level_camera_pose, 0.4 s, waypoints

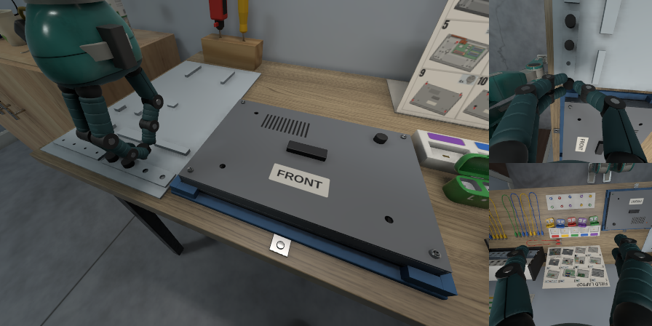R 468 -250 49, 0 100 0, -93 0 37, 126, tips 0 -75 146, 12 74 147, -12 74 147. L -144 169 189, -2 100 -4, 36 4 93, 9, tips 0 13 145, 12 -13 146, -12 -14 146. Base. Head 22 49. Camera 235, 0 75 66, 100 0 0
R617438262500600500407500537126t500500500i500500500m500500500 L464542297498600496536504593009t500500500i500500500m500500500 B500500500 E500500

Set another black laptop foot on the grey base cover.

L499539291498600496536504593000t500495498i500504499m500504499
